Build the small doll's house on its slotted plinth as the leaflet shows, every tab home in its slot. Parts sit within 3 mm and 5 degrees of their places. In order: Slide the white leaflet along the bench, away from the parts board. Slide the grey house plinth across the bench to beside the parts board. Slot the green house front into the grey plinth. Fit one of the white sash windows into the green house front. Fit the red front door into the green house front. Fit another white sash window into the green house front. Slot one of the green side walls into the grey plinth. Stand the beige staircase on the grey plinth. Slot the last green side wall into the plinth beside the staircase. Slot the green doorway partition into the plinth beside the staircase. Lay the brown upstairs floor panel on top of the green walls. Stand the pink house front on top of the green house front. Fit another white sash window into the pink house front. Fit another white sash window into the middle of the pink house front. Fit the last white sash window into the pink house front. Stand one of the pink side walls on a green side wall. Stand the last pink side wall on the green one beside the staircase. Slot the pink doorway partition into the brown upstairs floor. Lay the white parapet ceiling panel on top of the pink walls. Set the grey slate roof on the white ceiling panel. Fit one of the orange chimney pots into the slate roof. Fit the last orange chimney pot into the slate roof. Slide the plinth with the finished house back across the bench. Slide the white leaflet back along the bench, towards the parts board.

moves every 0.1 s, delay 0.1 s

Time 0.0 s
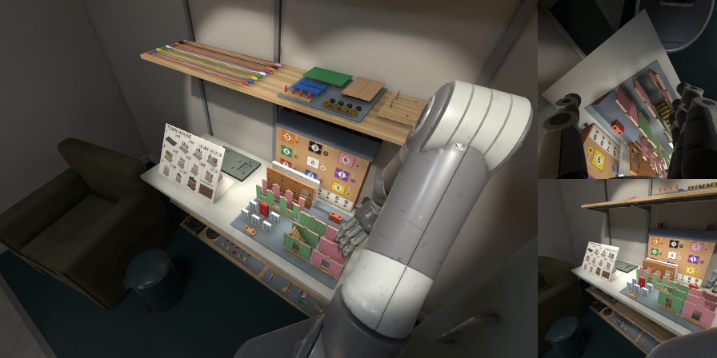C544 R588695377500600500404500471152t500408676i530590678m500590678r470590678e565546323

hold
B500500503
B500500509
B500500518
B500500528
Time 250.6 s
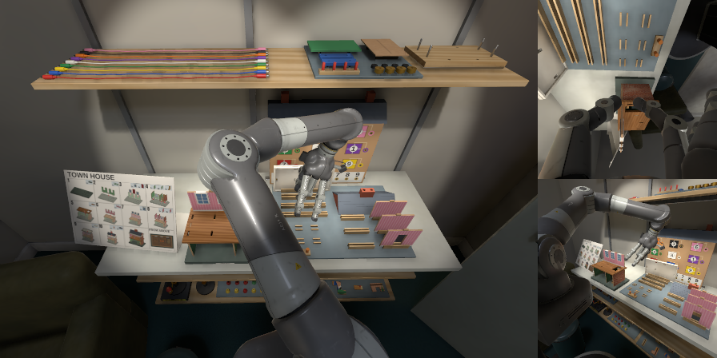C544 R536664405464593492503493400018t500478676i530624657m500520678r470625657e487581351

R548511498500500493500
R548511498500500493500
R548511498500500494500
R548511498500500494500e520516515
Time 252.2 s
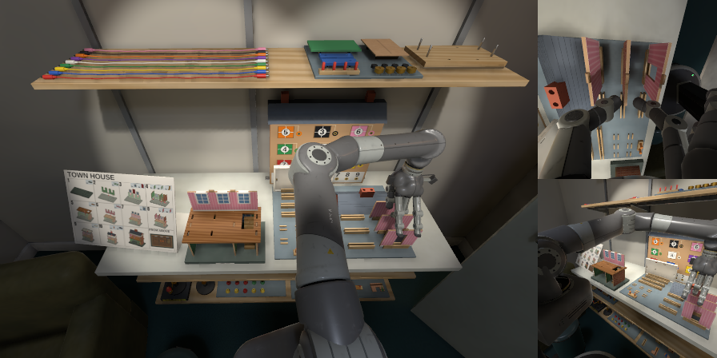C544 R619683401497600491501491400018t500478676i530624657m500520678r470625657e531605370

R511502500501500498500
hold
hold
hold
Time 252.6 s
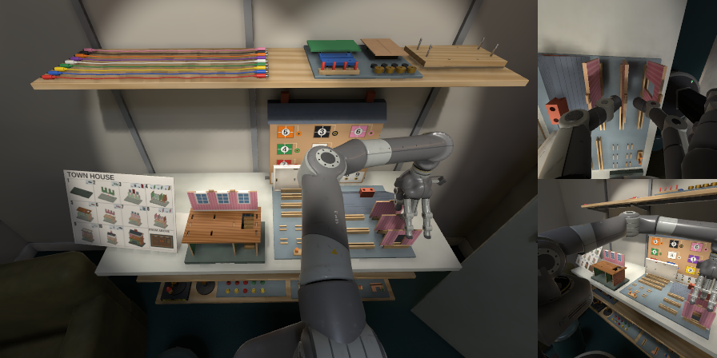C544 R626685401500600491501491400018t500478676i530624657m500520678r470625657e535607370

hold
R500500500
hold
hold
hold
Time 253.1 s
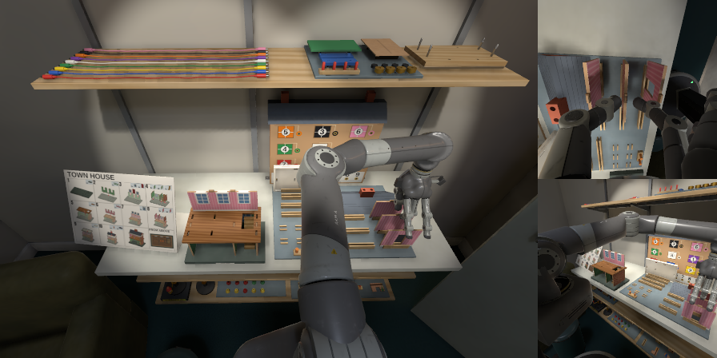C544 R626685401500600491501491400018t500478676i530624657m500520678r470625657e534607370

R500509501
R500517501
R500519500
R499515500
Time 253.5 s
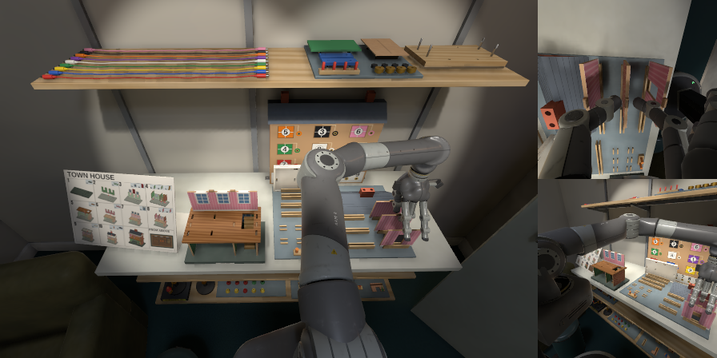C544 R626690401500600491501491400018t500478676i530624657m500520678r470625657e535609370

R499509499
hold
hold
Rt500504500m500496500
Rm500495500
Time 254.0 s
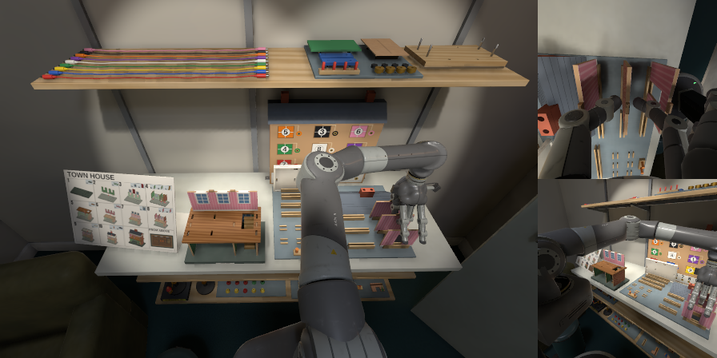C544 R626693401500600491501491400018t500478676i530624657m500520678r470625657e535611371

Rt500504500m500495500
Rt500504500m500495500
Rt500504500m500495500
Rt500504500m500495500
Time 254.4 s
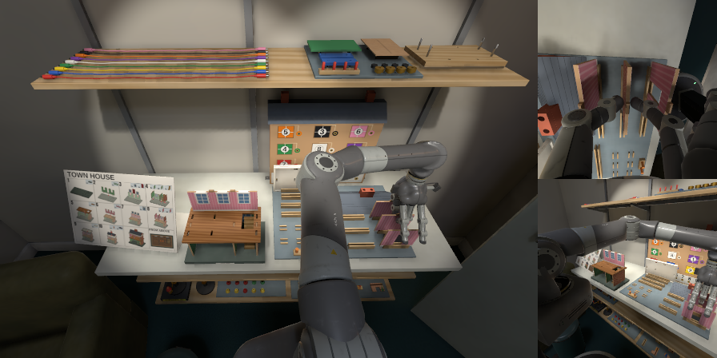C544 R626693401500600491501491400009t500482676i530624657m500514678r470625657e535611371

Rt500504500m500495500
Rt500501500m500499499
Rt500508496i500497502m500486493r500498501
Rt500516492i500493506m500474486r500495505
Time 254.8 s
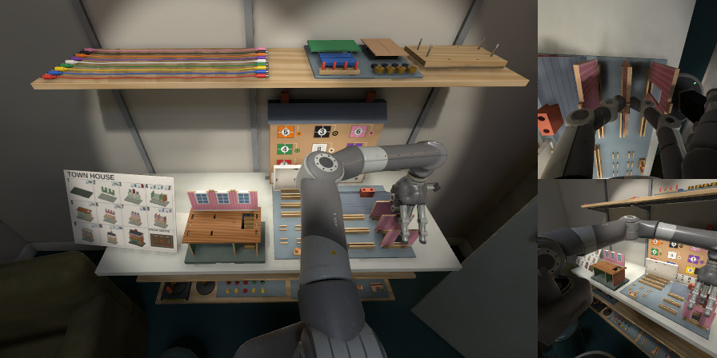C544 R626693401500600491501491400002t500485676i530623658m500511678r470624658e535611371

Rt500522489i500492506m500466480r500491507
Ri500492506r500492507
Ri500492506r500492506
Ri500492505r500492505
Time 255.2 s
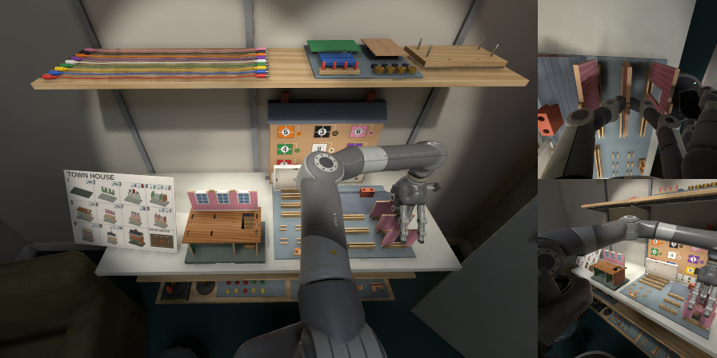C544 R626693401500600491501491400000t500487675i530614665m500509677r470613666e535611371

Ri500492505r500492505
R500498500i500492505r500492505
R500489500i500492505r500492505
R498479500500499500500i500492504r500493504
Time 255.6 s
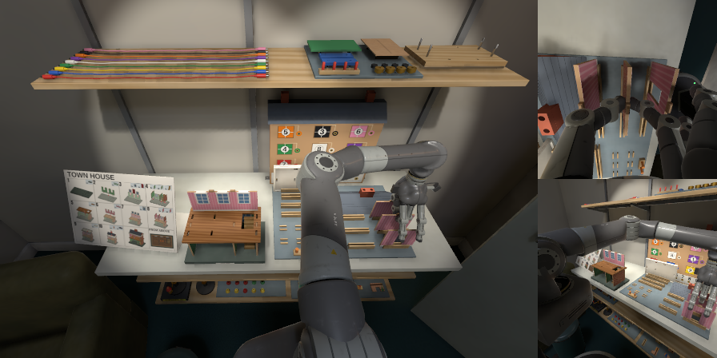C544 R626692401500600491501491400000t500487675i530606670m500509677r470605672e535611371

R485475498500495500500i500492504r500496502
R470475497500490500500i500493504r500498501e467481496
R458476495499487499500r500498501
R454478494499486499500
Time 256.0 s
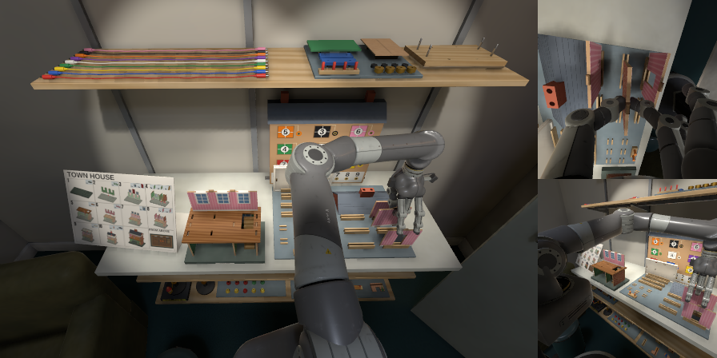C544 R617681400501600492511492401000t500487675i530597675m500509677r470600675e527604370

R452480494500487500500
R451482494499488501500
R450484494499488500500e455483482
R449486494499488500500e455486479
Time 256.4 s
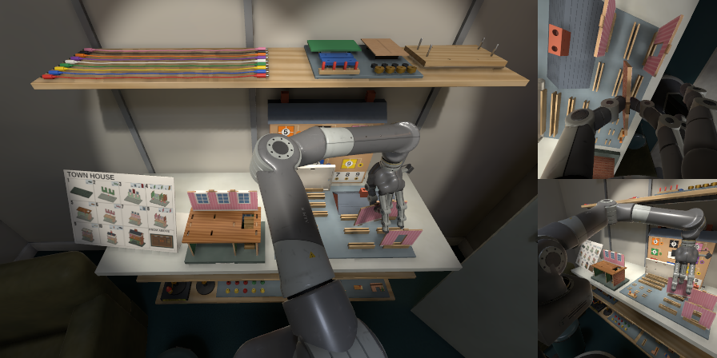C544 R592672397504600493533492406000t500487675i530595676m500509677r470598675e500592361

R449487494499488500500e457486476
R450487494499488500500e460486474
R450488494499489501500e462486472
R449489494499489501500
